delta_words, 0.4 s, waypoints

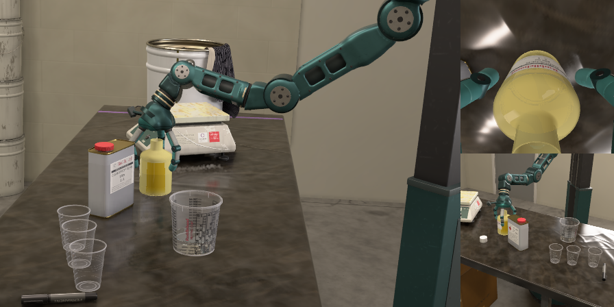R -168 563 1887, 0 100 0, 92 0 40, 95, tips 0 -57 153, 48 28 153, -48 28 153. Camera 648, 1 27 96, 100 -5 0

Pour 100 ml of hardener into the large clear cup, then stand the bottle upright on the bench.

R down 4 tipaway 0 close 8t500506500i495497500m505497500
